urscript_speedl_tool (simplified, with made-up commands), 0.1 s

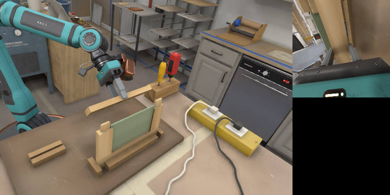R -29 415 571, 53 61 -59, -41 79 45, 44. Camera 584, 9 57 82, 99 -15 0

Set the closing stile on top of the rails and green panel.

speedl(in_tool([0.035, -0.147, 0.066, 0.72, 0.00, 0.01]), a=5)
rq_move(175)
